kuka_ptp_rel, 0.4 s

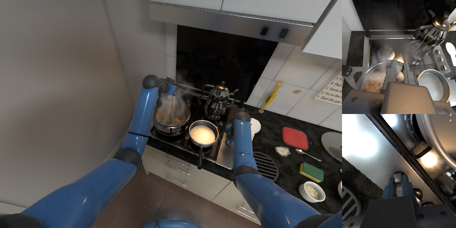R joints 16 28 62 0 -89 -141, 580 -358 87, 0 0 -100, 82 57 0, 16. L joints -14 37 82 20 -73 -23, 739 -29 367, 59 -49 -64, -64 -77 1, 14. Torso joints 839. Base. Head 0 50. Camera 107 -1 911, 64 0 -77, 0 -100 0

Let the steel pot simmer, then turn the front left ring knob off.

R: GRIP(0.3)
L: PTP_REL {A1 2.26, A2 2.53, A3 -4.62, A4 1.60, A5 1.41, A6 -3.10}
L: GRIP(0.2)
